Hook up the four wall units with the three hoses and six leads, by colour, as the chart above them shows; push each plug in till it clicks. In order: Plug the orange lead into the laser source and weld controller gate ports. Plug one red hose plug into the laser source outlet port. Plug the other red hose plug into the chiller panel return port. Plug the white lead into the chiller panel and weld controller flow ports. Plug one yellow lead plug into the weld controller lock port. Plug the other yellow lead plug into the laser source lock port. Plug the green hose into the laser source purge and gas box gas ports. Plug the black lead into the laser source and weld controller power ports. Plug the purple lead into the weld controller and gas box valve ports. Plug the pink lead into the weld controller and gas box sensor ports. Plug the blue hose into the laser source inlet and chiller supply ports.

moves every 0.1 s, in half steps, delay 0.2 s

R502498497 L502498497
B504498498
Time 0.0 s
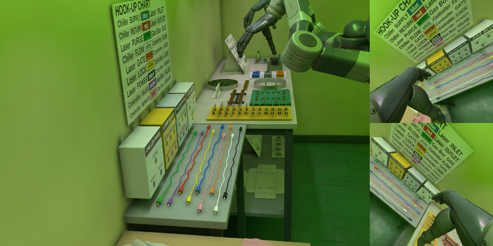C520 R575557691500600500400500509096t515488623i521606624m504606625r487607622l472604602e639571705 L556568601500600500600500491096t515512623i521394624m504394625r487393622l472396602e576557532

B513493493
B524486487
B535481481
B542477477
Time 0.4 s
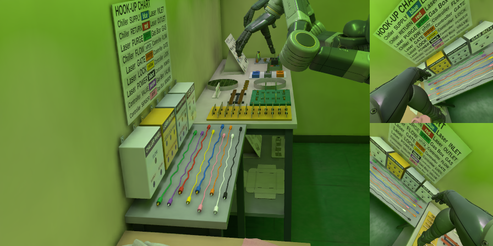C520 R575557694500600500401500511096t515488623i521606624m504606625r487607622l472604602e638571707 L554567604500600500599500489096t515512623i521394624m504394625r487393622l472396602e574557534

B545475476
B543475477
B538478479
L515494491 B529483483
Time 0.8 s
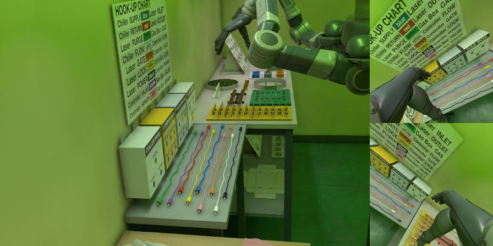C520 R563558714500600500402501517096t515488623i521606624m504606625r487607622l472604602e630571720 L536568626501600500598499482096t515512623i521394624m504394625r487393622l472396602e554557552

B518490489
B507496496
hold
hold
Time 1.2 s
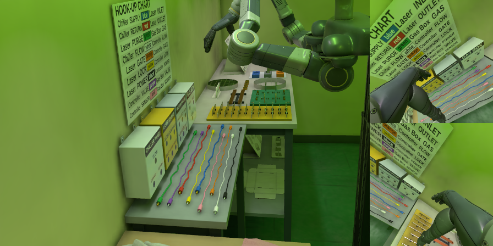C520 R560558727500600500402500522096t515488623i521606624m504606625r487607622l472604602e625571731 L529568640500600499598499478096t515512623i521394624m504394625r487393622l472396602e541557567

hold
hold
hold
hold
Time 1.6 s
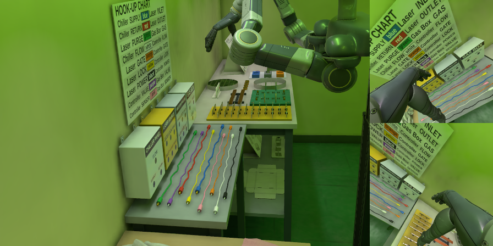C520 R561557725500600500402500522096t515488623i521606624m504606625r487607622l472604602e625571732 L530568638500600500598500478096t515512623i521394624m504394625r487393622l472396602e541557567

hold
hold
hold
hold
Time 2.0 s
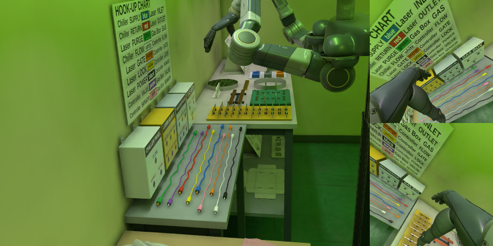C520 R560558726500600500402500522096t515488623i521606624m504606625r487607622l472604602e625571732 L529568639500600500598499478096t515512623i521394624m504394625r487393622l472396602e541557568

Li499500500m500508500r500502501
Li497500500m500530494r500525500l501510505
Li495500500m501553474r501555484l504540505
Li495500500m502551453r502559458l507562483
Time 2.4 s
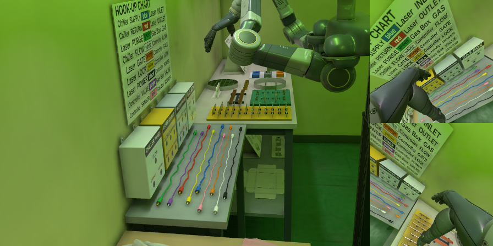C520 R560557726500600500402500522096t515488623i521606624m504606625r487607622l472604602e625571732 L529568639500600500598500478096t515512623i521394624m504399625r487395622l472396602e541557567

Lm502529457r502537446l506551456
Lr502512463l503524456
Ll500502474
Lr500500496l500500494
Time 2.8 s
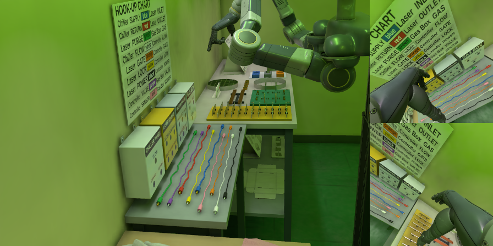C520 R560557726500600500402500522096t515488623i521606624m504606625r487607622l472604602e625571732 L530568639500600500598500478072t515512623i515395624m506456578r489460574l479462576e541557567

Lr500500498l501500498
Ll501500498
Ri499500500m500490500r500497501 Ll500500498
Ri497500500m500466493r500476499l501488505 Ll500499499
Ri495500500m501445471r501442481l505457504
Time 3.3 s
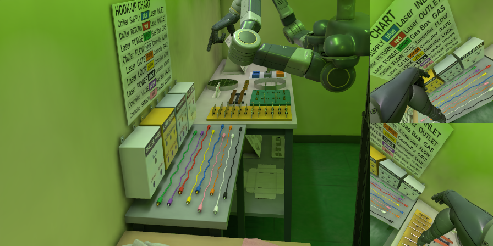C520 R560557726500600500402500522096t515488623i521606624m504606625r487607622l472604602e625571732 L529568639500600500598500478072t515512623i515395624m506456575r490460566l479462561e541557567

Ri495500500m502451457r502440455l507438480
Rm502474462r502463451l505451456
Rm501493480r501490468l503479458
Rm500498493r501499489
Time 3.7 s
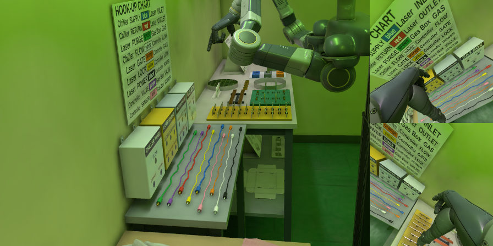C520 R560557726500600500402500522075t515488623i517605624m505551598r488550602l476560605e625571732 L529568639500600500598500478072t515512623i515395624m506456575r490460566l479461560e541557567

Rm500500495l500501492
Rm500500496r500500498l500501497
Rr500501496l500500497
hold
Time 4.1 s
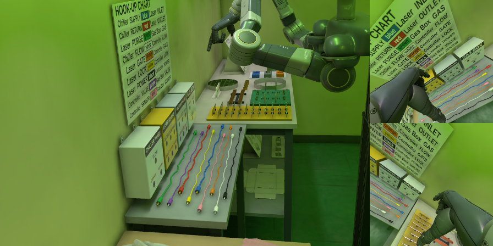C520 R560557726500600500402500522072t515488623i515605624m506543577r490539570l479539562e625571732 L529568639500600500598500478072t515512623i515395624m506456575r490460566l479461560e541557567

Rr500500498
Rr500500499
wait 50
R499516494506500499500t500508502i500486502e516506502 L498516483496500502500t500492502i500514502
R495538491508500499500t500512502i500483502e530512503 L493534467492500504500t500488502i500517502e492510471
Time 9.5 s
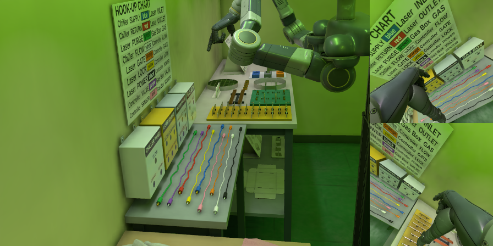C520 R560557726500600500402500522072t515488623i515605624m506544575r490540566l479539559e625571732 L529568639500600500598500478072t515512623i515395624m506456575r490460566l479461560e541557567

R491560488514500498500t500511501i500485501e548514504 L488550450488500503500t500489501i500515501e494498445
R489574484520500498500t500511500i500489500e562506502 L487564439485498503500t500489500i500511500e500486429
R489584484520500498500t500509500i500489500e561502499 L487570432484498505500t500491500i500511500e499498433
R489588484520500498500t500510500i500489500e541516499 L485570431481500505500t500490500i500511500e497514442
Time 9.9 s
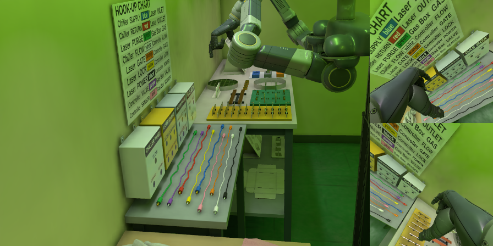C520 R559566725501600507402500522053t515499625i515589626m506544575r490540566l479539559e631573732 L528575633498600494598500478053t515501625i515411626m506456575r490460566l479461560e539557561

R487590485520500498500t500510500i500489500e517530501 L484572432481500505500t500490500i500511500e503504444
R485590486521500499500t500509500i500488500e504536501 L483574434482498504500t500491500i500512500e506502444
R485588486521502499500t500509500i500488500e500534500 L485572435484498505500t500491500i500512500e504512452
R488584486520502498500t500509500i500494500 L485572435484498505500t500491500i500506500
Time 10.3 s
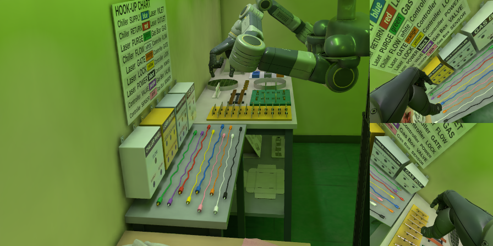C520 R556585723504597522402499522034t515510625i515576626m506544574r490540566l479539559e640576732 L524591618494598480598501479034t515490625i515424626m506456574r490460566l479461560e540558546

R489582484518500499500t500510500i500495500 L486570436484500505500t500490500i500505500
R488582486518500499500t500511500e487544500 L485570438482500507500t500489500
R489582489517500498500t501511497i502487496m500500499r500500499l500500499e481542498 L485570441484498505500t501489497i502513496m500500499r500500499l500500499
R489580489517500498500t500503499i500499499m500499500r500500499l501500500 L487572445484498505500t500497499i500500499m500501500r499500500
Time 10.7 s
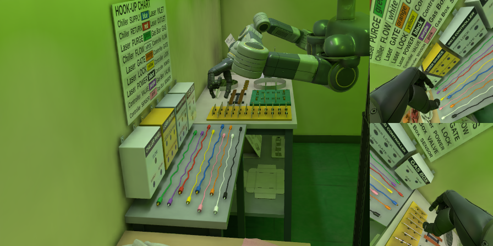C520 R552605721505593537403497522018t515521625i515566626m506544574r490540566l479539559e640584732 L520607603491594467598502479018t515479625i515435626m506456574r490460566l479461560e540562536

R489576489517500498500t499501500m500499500r499500500 L488572447484500505500t499499500r500500501e503520477
R489574491514500498500t499499501m500500501r500500501l500500501 L488570450486500505500i499494502r500500501e503518480
R489574491514500498500i499503501 L490570451486500505500e501524486
R489572491514500498500 L490568454486500505500t500499500e500526490
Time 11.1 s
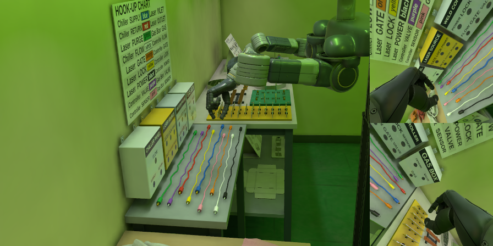C520 R550623719507587548402496522008t515529624i516561624m506543574r490540566l479539559e636592732 L516623590488589455598503480008t515471624i516439624m506457574r490460566l479461559e541567530

R489570491513500500500 L490568457486498505500m500499500e498526496
R489570494511500499500m500500499 L491568460489498504500e498528496
R491568495511500499500 L490568464489500504500e497530500
R491568495511500499500 L491568465489500504500
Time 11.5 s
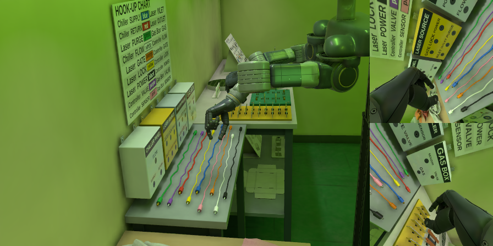C520 R547639718508582557402495522009t515529624i515564625m506543575r490540567l478539560e631599731 L514639580486583446598504480008t515470624i515437626m507457574r490460566l479461559e541572528

R489568494511500499500 L492568468489500504500
R489566494510500500500 L492568468489500504500
R491566495508500499500 L492568468489500504500
R491566495510500497500e474526485 L492564468490500503500
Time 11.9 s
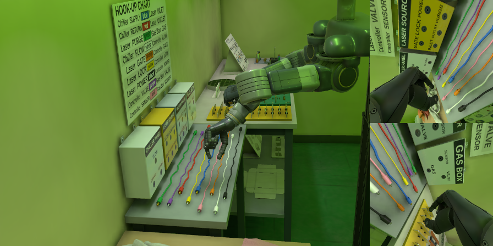C520 R544655717510577564402495521009t515529624i515564625m506544574r490540567l478539560e626606728 L511654572484578439598505480009t515470624i515437626m507456574r490460566l479461559e541580528

R492556497508500499500e474522485 L494556472490500503500
R494542495507500501500e481520488 L494546478492500504500
R498524496 L497526488
L501506496
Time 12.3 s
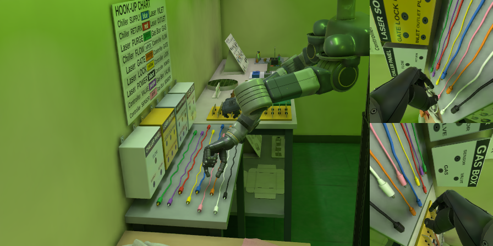C520 R542669717511572569402494521009t515529624i515564625m506544574r490540567l478539560e621612725 L509669565482572433598505480009t515470624i515437626m507456574r490460566l479461559e540588529

hold
hold
hold
hold
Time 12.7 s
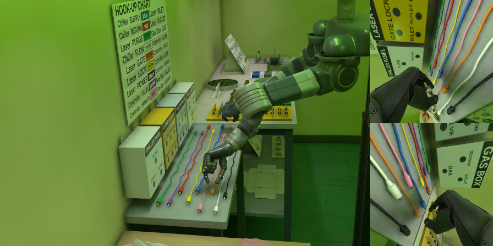C520 R541672716510571570402494521009t515529624i515564625m506544574r490540567l478539560e620614724 L508672564481571432598506480009t515470624i515437626m507456574r490460566l479461559e541590530

hold
R503496500
hold
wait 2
R503518500 L503520500
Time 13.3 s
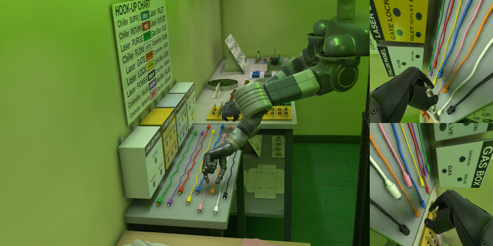C520 R541671717510571570402494521009t515529624i515564625m506544574r490540567l478539560e620614724 L508672564481571432598506480009t515470624i515437626m507456574r490460566l479461559e541590530

R503538500 L502538501
R503540500500498500500 L502540501
R504532498 L502532501500502500500
R504524498 L503526500
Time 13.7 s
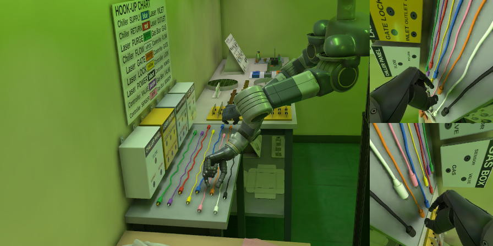C520 R541677717510571570402494521009t515529624i515564625m506544574r490540567l478539560e620616723 L508677564481571432598506480009t515470624i515437626m507456574r490460566l479461559e541594531

R503518500 L503520500e507524498
R501510498 L501510498
R501504498
Lt504501501
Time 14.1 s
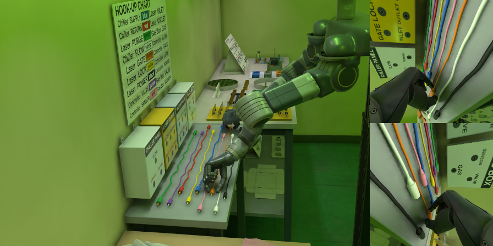C520 R542682717510571570402494520009t513530624i515564625m506544574r490540567l478539560e621618721 L508682565481570432598506479008t512470624i515436626m507456574r490460566l479461559e541598532

Rt503500501
Rt503504500i501495500 Lt503496500i500506500
Lt503495500
Rt503505500i501494500 Lt503494500i501507500
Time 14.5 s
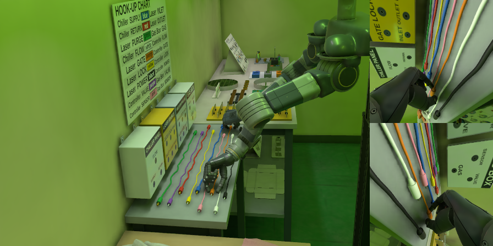C520 R542682717510571570402494520008t512530624i515564625m506544574r490540567l478539560e620618721 L508682565481570432598506479008t512470624i515437626m507456574r490460566l479461559e542599532

Rt502505500i500494500 Lt502495500i501508499
Ri501493499 Li501509499
Rt502505499i501493498r500500499 Lt503491497i502513496m500500499r500500499
Rt504514495i503484494m500500498r500500497l501501498 Lt504482493i504521491m500500497r500500497l500500498
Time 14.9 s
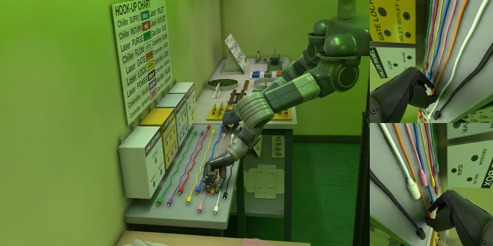C520 R541682717510571570402494520003t513534625i515560627m506543574r490540567l478539560e620618721 L508682565480570432597507479003t513466625i515440627m507456574r490460566l479461559e542599532

Rt505523490i505476489m500500497 Lt505474489i506528486l501500497
Rt505525489i505475488m500500497r500500497l501500497 L505506496t504476490m500500497r500500497
Rt504525490i505474488m500500497r500500497l501500497 Lt504476490i505528487m500500497r500500497l501499498
Rm500500497r500500497 Lm500500497r500500497l501500498
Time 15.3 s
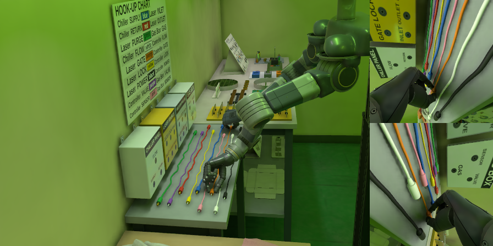C520 R541682717510570570402494520001t513535624i516558626m506544572r490540564l479540558e620618721 L508682565480570432597507479000t513464624i516441626m507456572r490460564l479461557e542599532

Rm500500497r500500497l500500498 Lm500500497r500500497l500500498
Rm500500497r500500497l500500498
Li505528487m500500497r500499497l500500498e509516489
Rm500500497r500501497l500501498 Le523542470
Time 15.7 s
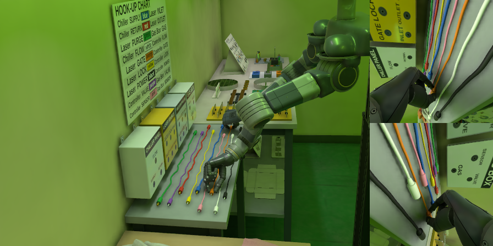C520 R541682717510570570402493520000t513535624i516558626m506544568r490540561l479540555e620618721 L508682565480570432597507479000t513463624i516441626m507456568r490460560l479460554e542599532

Lm500500497r500499498l500499498e535558461
Rm500500497l500501498 Le541562463
Lm500500497r499499498l500499499e545564472
Rm500501498r499501499l500501499 Le548564474
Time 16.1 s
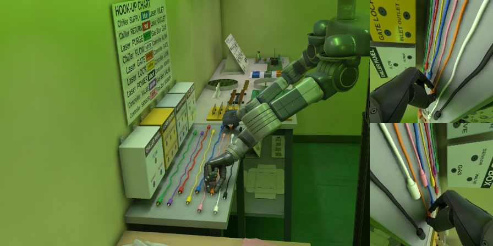C520 R541682717510570570402493520000t513535624i516558626m506544565r490541557l479540552e620618721 L508682565480570432597507479000t513464624i516441626m507456565r490459558l479460552e546606526

Le552564479
Lm500499499r500498499l500499499e554562486
Rr500502499 Le557562491
Le560560498
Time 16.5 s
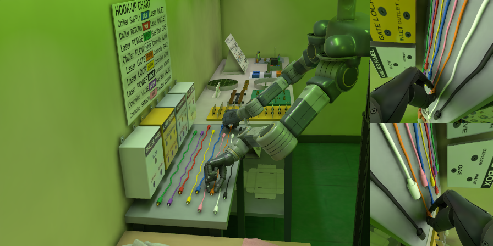C520 R541682717510570570402493520001t513535624i516558626m506545563r490542557l478541551e620619721 L508682565480570432598507479000t513464624i516441626m507456563r490458556l478459552e556620521

Le562558505
L504506498e563556511
Le563554516
Le564552522
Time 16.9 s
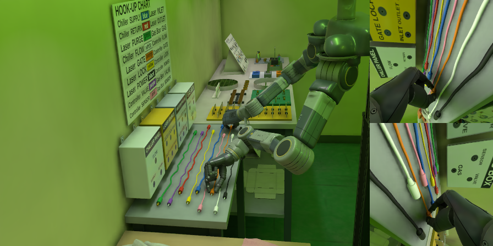C520 R541682717510570570402493520001t513535624i516558626m506545563r490543556l478542551e620618721 L508682565480570432598507479001t513464624i516441626m507455562r490457556l478458551e569632520

Le564548529
Le564544535
Le562540541
Le560536544
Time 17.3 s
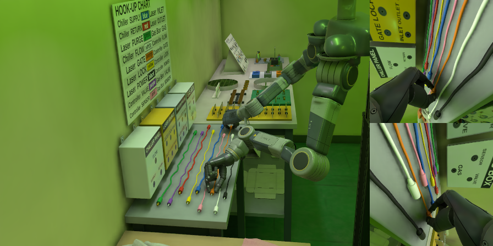C520 R541682717510570570402493520001t513535624i516558626m506545563r490543556l478542551e620618721 L508682564480570432598507479001t513464624i516441626m507455562r490457556l478458551e582644525

Le559532548
Le554526552
Le548520550
Le540514546
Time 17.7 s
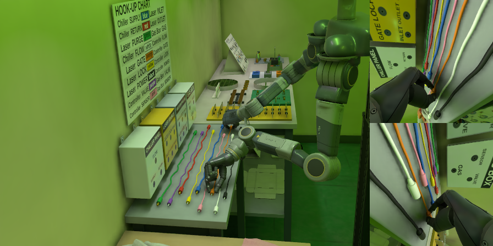C520 R541682717510570570402493520001t513535624i516558626m506545563r490543556l478542551e620618721 L508682564480570432598507479000t513464624i516441626m507455562r490457556l478458551e595651535

Le532510540
L503504500e525508532
R504486495498498499500 L506490499501502498500e518504522
R505466491498494499500 L507470501501506498500
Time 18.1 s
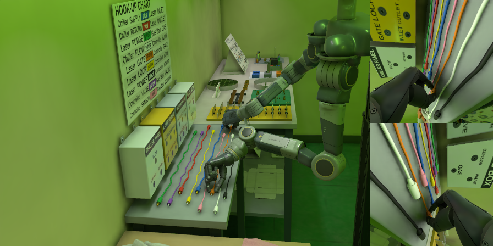C520 R541682717510570570402493520001t513535624i516558626m506545563r490543556l478542551e620618721 L508682564480570432598507479001t513464624i516442626m507455562r490457556l478458551e604655544

R507442488501488498500t504520493i503479491m500500499e507462521 L508442499500514497500t505478491i505526488
R509424482501480496500t503512496i502487495l500500499e512448527 L514424501498520496500t504485495i504519493
R511414476499474494500t503511497i497488495e518440529 L518414503498526496500t503490497i503515495
R511414473499470494500t508512497i493486494e522436527 L519412505498532496500i501515495
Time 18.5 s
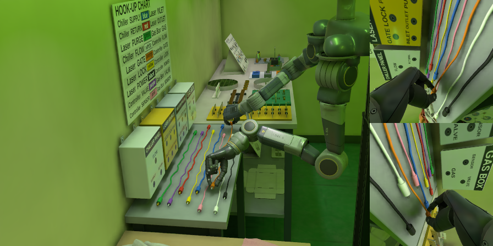C520 R542673715506571571401495513000t512537623i526555626m506545563r490543556l478542551e622614724 L509673565477571433596505471001t513464624i516442626m507455562r490457556l478458551e608655548

R506426469499466494500t509516495i499482493e523436523 L515416507498534496500t503488496i500515494
R499440462501466496500i502483494e515442519 L511426509498534496500t503488496i501514495
R495454458500466497500t504515495i502487495e509452512 L508434509500534497500
R493462457498466499500t501513495i502489496e508454509 L505440509500534497500t503485495i502515494
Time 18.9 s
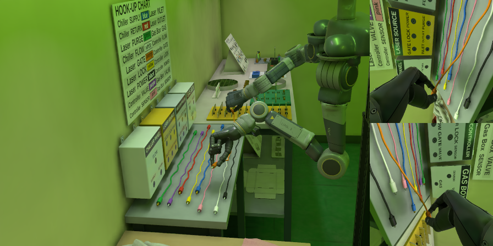C520 R543656709491571570401499489002t516534625i516557626m506545562r490543556l478542550e627600730 L512654567463571440586501449002t514466624i516443626m507455562r490457556l478458551e609656549

R492468455498466499500t500514495i502488495e504460505 L504444511501534496500
R490472454498466499500t500513496i502488496e502464504 L503448512502534497500
R488476453498466499500e498464503 L502450514501534498500t503482494i503517493
R488480453498466499500e498466503 L500454513501534498500t503479493i503520492
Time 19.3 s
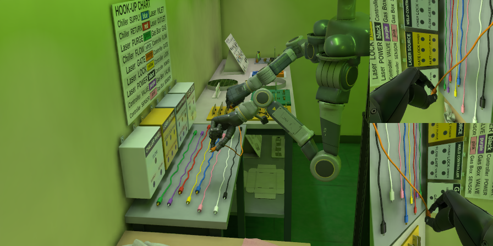C520 R540648699474571565407500463002t516534624i516558626m507545562r490543556l478542550e628590732 L513641571450572451570499428002t514466624i516443626m507455562r490457556l478458551e601654542

R486484453498466499500 L498458516501534498500
R483484454497466500500 L497462518501534498500
R478488453497466500500t500513496 L494470518502536497500t503485495i503515494
R476492453498466499500 L491476518502536497500
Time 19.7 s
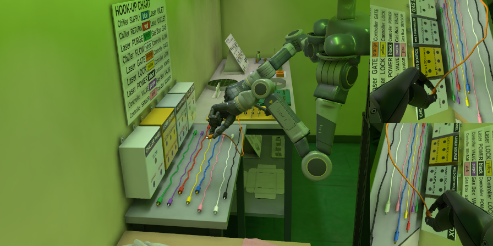C520 R536644688459572556420501440002t516534624i516558626m507545562r490543556l478542550e627582732 L512631575440572466548499412001t513465624i516442626m507455562r490457556l478458551e591650534

R471498452498464499500e462458493 L488484519501534498500t503483494i503518493
R468502453498464499500 L484490521501534498500t503480493i503521492
R466506453500466500500t501515495i503485494l500500501 L478498521503536500500t504478491i504523490
R461510452498466499500 L476508524503536500500t504475490i505526489
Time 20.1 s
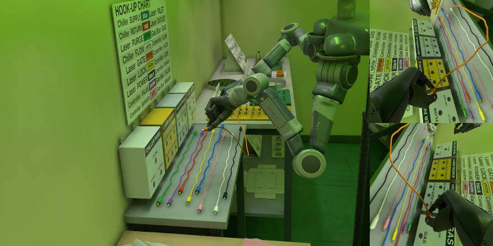C520 R530643677446573542439501421002t515535624i516558626m507545562r490543556l478542550e621574731 L509627580434574484523499403001t514465624i516442626m507455562r490457556l478458551e583644528

R454516452498466499500t500512496i502487496 L470514525501534498500t504474489i505526488
R446520453498466499500t501515495i502486495 L462520526500534500500
R439524461498470499500t501517494i502483493l501500500 L454524527500530500500
R434524471500476500500t502520493i503480492 L446526527501524498500
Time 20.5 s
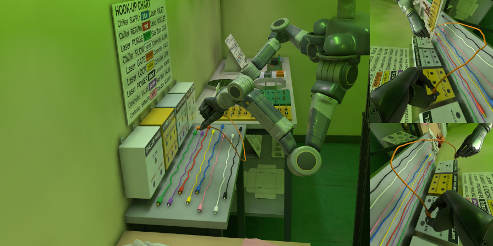C520 R520646666438574526462501408002t514535624i517558626m507545562r490543556l478542551e608568727 L502629586433574502496500400001t513465624i516443626m507455562r490457556l478458551e578641525

R432524483500484500500t503522491i504478490 L442526523501516498500
R435522495498492499500t504525490i504476489 L441524520500510500500
R445520503497496500500t504526489i504475488 L447520517
R454518504499498502500t504520493i504480492 L455518513
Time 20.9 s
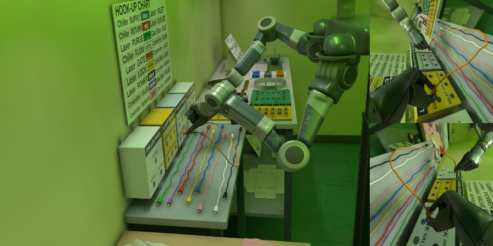C520 R504652660436575516477501403001t513535624i516557626m507545562r490543556l478542551e591563717 L489635592435575513480500402001t513464624i516442626m507455562r490457556l478458551e570636526

R473510502500498500500t503513496i502487496 L474510508
R492502501t503511497i499488496
Lt504480493i504522491
R506498499t505512496 Lt503488496i502514495
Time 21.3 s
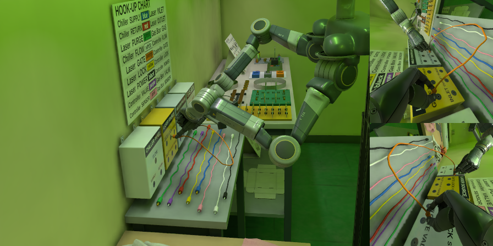C520 R495655661436575514479500402001t512535624i519557626m506545562r490543556l478542551e582564710 L480638595436575514479500402001t513464624i516442626m507455562r490457556l478458551e564633528

Li502513495
L502500501500502500500
R502500501
R503502500 L503498500500500500500
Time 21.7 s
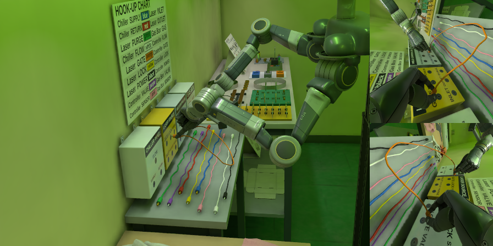C520 R495655661435575514479500402002t514535624i516558626m506545562r490543556l478542551e582564710 L481638595435575514479500402002t513465624i516442626m507455562r490457556l478458551e564633528

hold
hold
R503498500
hold
hold
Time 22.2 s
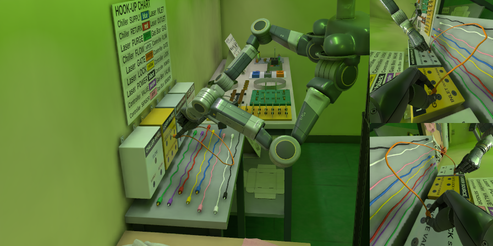C520 R495655661435575514479500402002t515535624i516558626m506545562r490543556l478542551e582565710 L481638595435575514478500402002t514465624i516442626m507455562r490457556l478458551e564633528

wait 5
Rt501512496
hold
hold
hold
hold
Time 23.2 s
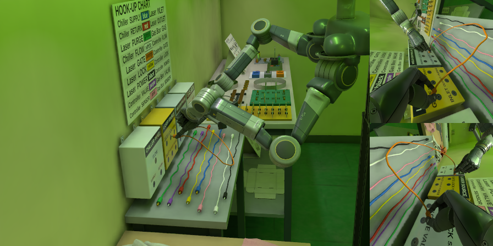C520 R495655661435575514479500402002t514534624i516558626m506545562r490543556l478542551e582565710 L481638595435575514478500402002t514465624i516442626m507455562r490457556l478458551e564633528

R503500500 L501502498
R500510500502498504500 L499510502500500503500
R496522502502498507500 L498520503501498506500
R495528504501496508500 L496526505501498506500
R494528505503496510500 L494528505501498506500
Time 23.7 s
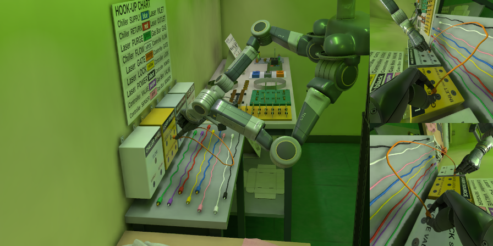C520 R495657661434574514479500402002t514534624i516558626m506545562r490543556l478542551e582566711 L480640595434574514479500402002t514465624i516442626m507455562r490457556l478458551e565633529

R493522502502496507500 L494524505502500504500
R494516501 L495518504502500504500
R498508499500498503500
R501502498 L501502498
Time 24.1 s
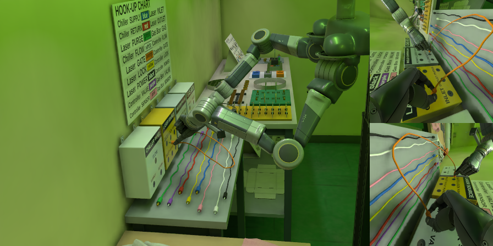C520 R493663662430570513482500402002t514534624i516558626m506545562r490543556l478542551e583576714 L478646596432572515479500402002t514465624i516442626m507455562r490457556l478458551e567636530

hold
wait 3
L503496500
R501496498
hold
